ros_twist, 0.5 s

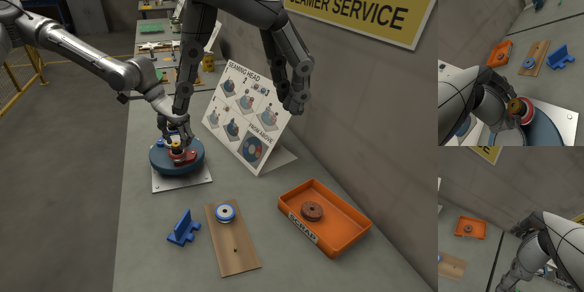R 602 115 1332, 0 0 -100, 100 0 0, 104, tips 9 -10 133, 25 112 135, 7 113 135, -11 113 131. L 473 496 1005, -2 1 -100, -87 50 2, 34, tips 14 -26 134, 25 -75 135, 7 -76 135, -11 -44 71. Camera 566 -138 1457, 5 80 -60, 100 -8 -2

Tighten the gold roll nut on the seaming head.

right_twist: {linear: {x: 0.000, y: 0.000, z: 0.000}, angular: {x: 0.00, y: 0.00, z: 0.00}}
right_gripper: {position: 0.104}
right_thumb: {thumb_x: 0.000, thumb_y: 0.000, thumb_z: 0.000}
right_index: {index_x: 0.000, index_y: 0.000, index_z: 0.000}
right_middle: {middle_x: 0.000, middle_y: 0.000, middle_z: 0.000}
right_ring: {ring_x: 0.000, ring_y: 0.000, ring_z: 0.000}
left_twist: {linear: {x: 0.000, y: -0.002, z: 0.000}, angular: {x: -0.02, y: 0.00, z: 1.18}}
left_gripper: {position: 0.034}
left_thumb: {thumb_x: 0.000, thumb_y: 0.000, thumb_z: 0.000}
left_index: {index_x: 0.000, index_y: 0.000, index_z: 0.000}
left_middle: {middle_x: 0.000, middle_y: 0.000, middle_z: 0.000}
left_ring: {ring_x: 0.000, ring_y: 0.000, ring_z: 0.000}
